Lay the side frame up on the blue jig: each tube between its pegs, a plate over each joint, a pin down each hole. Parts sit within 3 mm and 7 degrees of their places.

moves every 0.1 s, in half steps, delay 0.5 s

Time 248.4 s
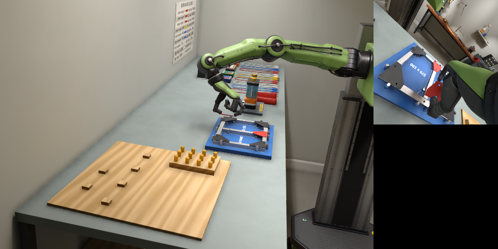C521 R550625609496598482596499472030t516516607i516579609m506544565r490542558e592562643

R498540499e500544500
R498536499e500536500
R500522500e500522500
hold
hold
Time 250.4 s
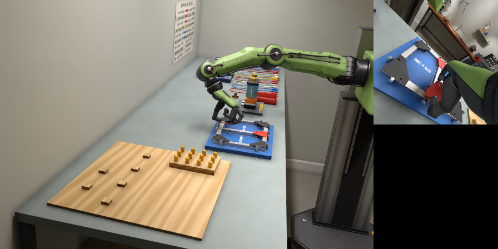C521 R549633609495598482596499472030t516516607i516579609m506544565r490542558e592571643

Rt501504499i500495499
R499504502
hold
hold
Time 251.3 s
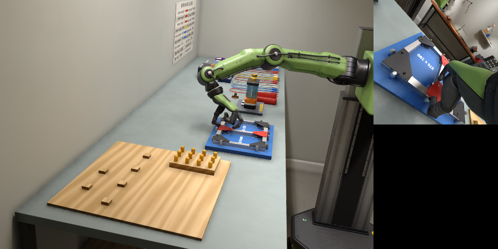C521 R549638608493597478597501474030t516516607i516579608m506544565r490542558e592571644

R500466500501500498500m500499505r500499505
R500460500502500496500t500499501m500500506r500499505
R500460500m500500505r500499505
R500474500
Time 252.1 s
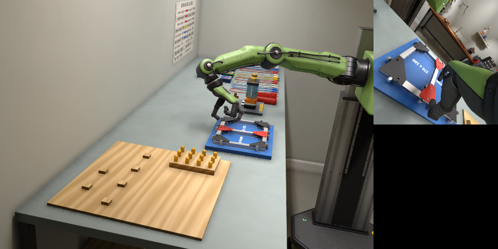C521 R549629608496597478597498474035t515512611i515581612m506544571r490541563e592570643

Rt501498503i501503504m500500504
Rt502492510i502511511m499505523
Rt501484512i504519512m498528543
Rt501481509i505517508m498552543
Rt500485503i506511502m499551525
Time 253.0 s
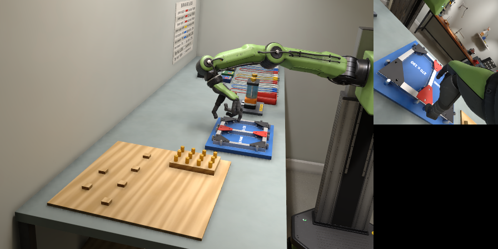C521 R549627608496597478597498475064t516500622i518598624m504559611r490540566e592569643

R501496498
R501490498e499490502
R500482500e499480502
R502474501e499472502
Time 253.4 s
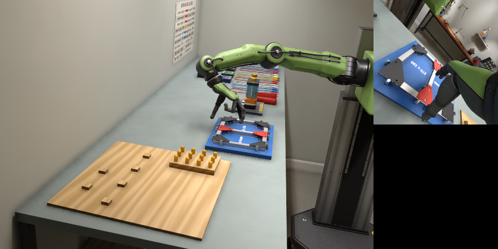C521 R549627608496598478597498475096t516489623i524605624m506605625r490540566e592569643

R502468501e499468502
R502460501e499460502
R500454500e499456502
R500448500e500454500
R503444499e500454500
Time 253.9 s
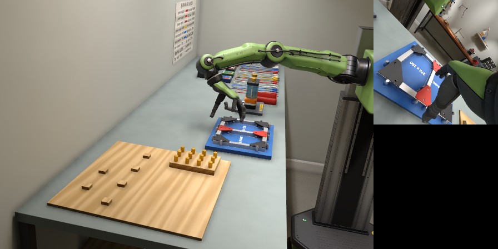C521 R549625608496597478597498475096t515488623i524606624m506606625r490540566e592567643

R503448499e500452500
R500452500e499454502
R500452500e499454502
R502452501e499454502
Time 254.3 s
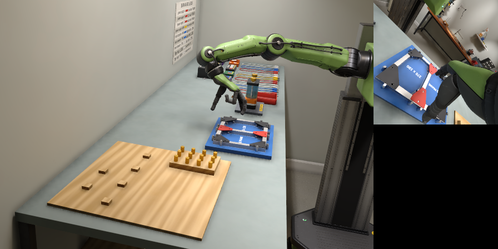C521 R549617608496597478597498475096t515488623i524606624m506606625r490540566e592559643

R502454501e499454502
R502452501e499454502
R502450501e499454502
R501454498e499454502
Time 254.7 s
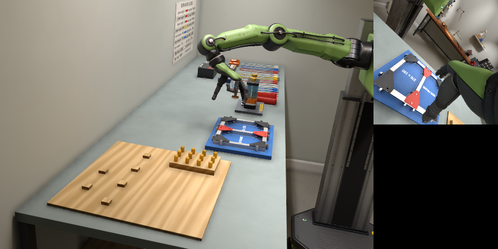C521 R549606608496597478597498475096t515488623i524606624m506606625r490540566e592549642

R501454498e499454502
R502452501e499454502
R502450501e499454502
R502456501e499454502
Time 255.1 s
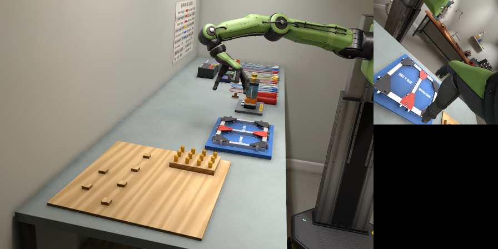C521 R549596608497597478597498475096t515488623i524606624m506606625r490540566e592539642

R502454501e499454502
R502454501e499454502
R500452500e499454502
R501452498e500454500
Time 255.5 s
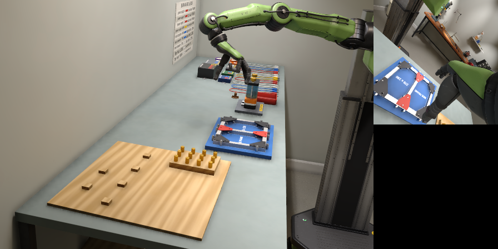C521 R549586608496597478597498475096t515488623i524606624m506606625r490540566e592529642

R503452499e500454500
R502452501e499454502
R502454501e499454502
R502452501e499454502
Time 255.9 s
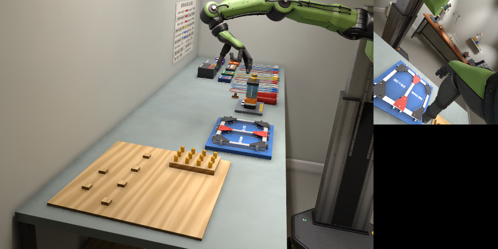C521 R549576608497598478597498475096t515488623i524606624m506606625r490540566e592519642

R502452501e499454502
R500452500e499454502
R500454500e499454502
R502452501e499454502
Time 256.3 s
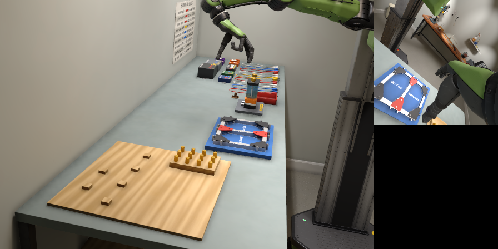C521 R549566608497598478597498475096t515488623i524606624m506606625r490540566e592510642

R503452499e499454502
R503454499e499454502
R503456499e499454502
R500458500e499454502
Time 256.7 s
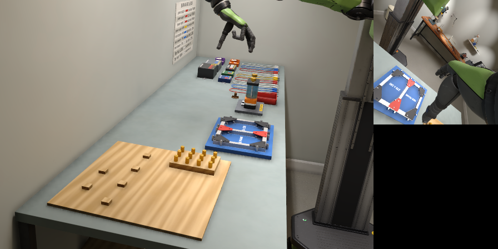C521 R549556608496597478597498475096t515488623i524606624m506606625r490540566e592500642

R500466500e498458504
R502474501e499468502
R502482501e499482502
R500488500e499492502
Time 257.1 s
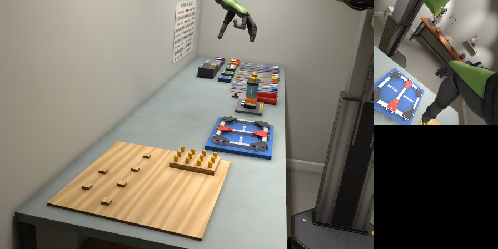C521 R549547608497597478597498475096t515488623i524606624m506606625r490540566e592490642

hold
hold
hold
hold
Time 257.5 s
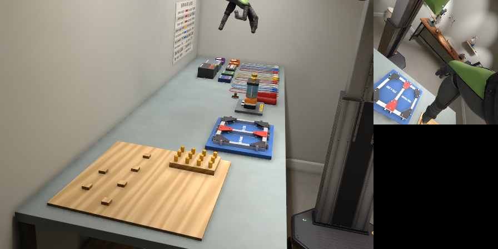C521 R549539608496597478597498475096t515488623i524606624m506606625r490540566e592481643

hold
hold
hold
hold
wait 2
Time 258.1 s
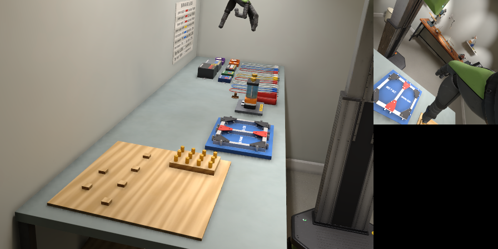C521 R549538608496597478597498475096t515488623i524606624m506606625r490540566e592480643

hold
B503500500
B511500498
B524500496
B538500494
B549500492
B557499490
B563499489
B566499490
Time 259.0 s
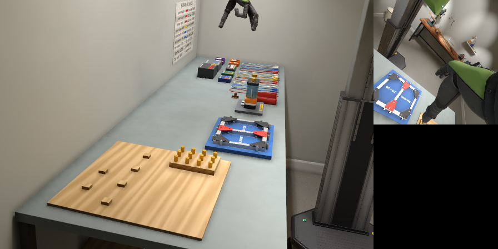C521 R549538607496597478597498475096t515488623i524606624m506606625r490540566e592480641

B565500492
B560500491
B553500492
B544500492
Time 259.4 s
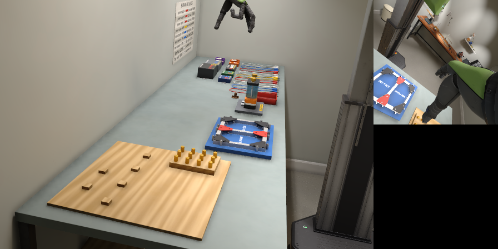C521 R543538592496597478596498473096t515488623i524606624m506606625r490540566e587480626

B532500495
B518500496
hold
hold
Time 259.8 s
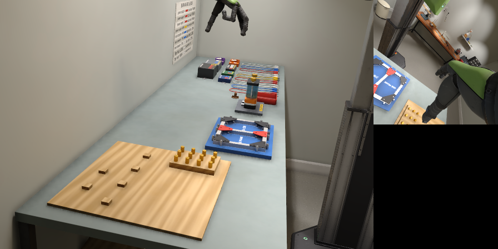C521 R534538570495598478595498470096t515488623i524606624m506606625r490540566e579480603

hold
hold
hold
hold
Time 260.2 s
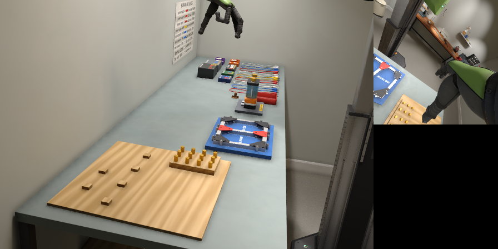C521 R528538559495598479595498469096t515488623i524606624m506606625r490540566e574480592

hold
hold
hold
hold
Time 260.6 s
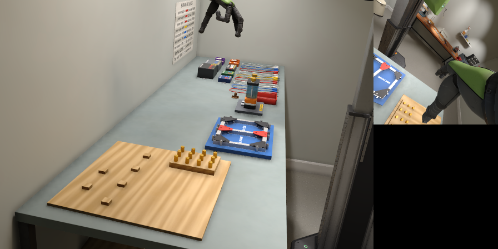C521 R529538561495597478595498468096t515488623i524606624m506606625r490540566e574480592

hold
hold
hold
hold
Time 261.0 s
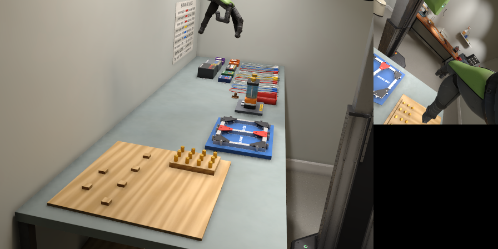C521 R529538560495597478595498469096t515488623i524606624m506606625r490540566e574480592

hold
hold
hold
hold
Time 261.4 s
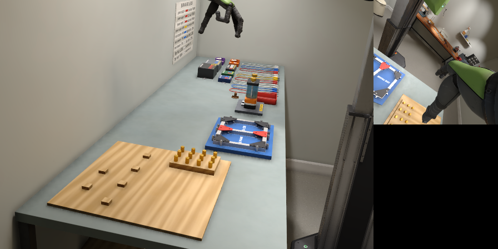C521 R529538560495597478595498469096t515488623i524606624m506606625r490540566e574480592

hold
hold
hold
hold
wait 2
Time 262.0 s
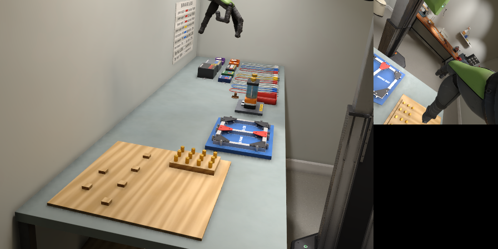C521 R529538560495597478595498469096t515488623i524606624m506606625r490540566e574480592

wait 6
R501510498498506499500t500506501i500495501m500497500
R499522497496514498500t500515501i500486501m500489500
R499534497494524498500t500515501i500486501m500488500
R498542495495530496500t500513500i500489500m500488500
R499552493493534495500t500513500i500489500m500488500
R498556490493536495500t500514500i500489500m500488500
R498556488491536496500t500514500i500489500m500488500
R498554488491536496500t500510500i500488500m500488500
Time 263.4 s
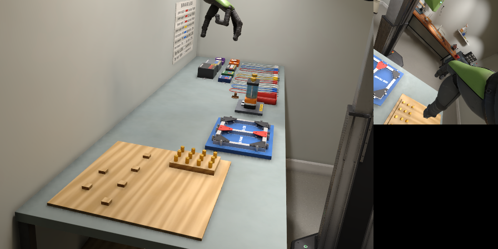C521 R529541560494597477593497462083t515498624i524595626m506598625r490540566e574480594

R500554489492538494500t500509500i500488500m501488500
R500556489492538494500t500509500i500487500m501488500
R500556489492536494500t500509500i500494500m500488500
R500554489492536494500t500503500i500494500m500495500
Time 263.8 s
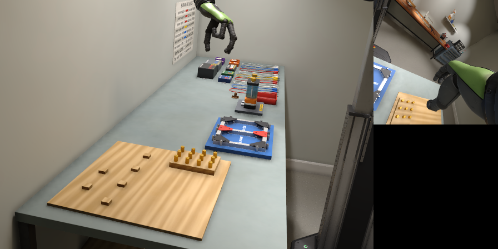C521 R528552558492596475580492441052t515515624i524581626m506583625r490540566e574483602

R500552489493538495500t500504500m500496500
R500552489493538495500t501504499i500495499m500498499
R502552490493536497500t500502500i500499500m500498500
R502552490491536496500
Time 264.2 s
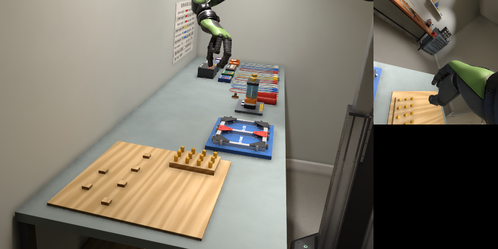C521 R528564556488595472561485423025t515527624i524566626m507568625r490540566e574488610

R502552490491538496500
R504550491492538494500
R504548491493536495500
R506546492493536497500
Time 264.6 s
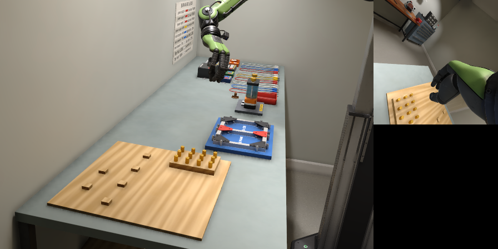C521 R528575553484594471538478410014t515532624i524560625m506562625r490540566e575495618

R506546490493538497500
R508546490493538497500
R506544490493538497500
R505542489493536497500
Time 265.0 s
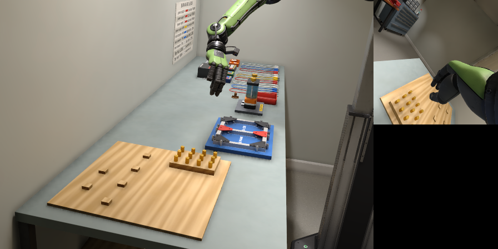C521 R528585552480593470512472405015t515532625i524561626m506562625r490540566e578504624

R505542487493536495500
R506544485493538495500
R505542483493538495500
R502542479496538494500
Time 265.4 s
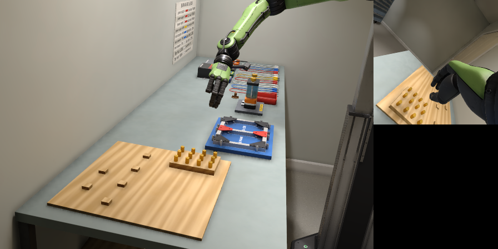C521 R530595550474592471486467407015t515532625i524561626m506562625r490540566e582515629

R502540475496536494500
R501540472497536492500
R497540471499536491500
R496538468500536489500
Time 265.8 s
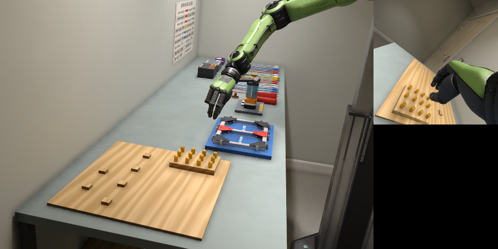C521 R530604547470592474460464416015t515532625i524561626m506562625r490540566e588528631

R494536463501536487500
R494532463502536486500
R494530463504536484500
R490526466505534483500
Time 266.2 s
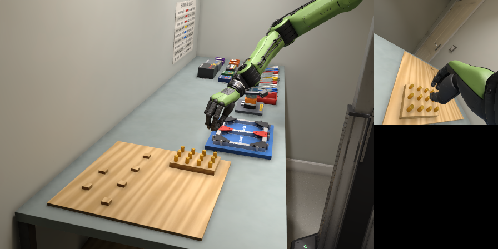C521 R531612543469593480437464431015t515532625i524561626m506562625r490540566e596543626

R490524466503532482500
R492520466504532480500
R495516470505532478500
R496512472505530478500
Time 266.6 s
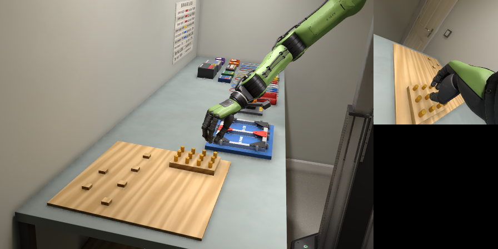C521 R530620536475596489418472449015t515532625i524561626m506562625r490540566e602554612

R498510480503524482500
R500506485503518488500
R501502492501510492500
R499500497502506496500
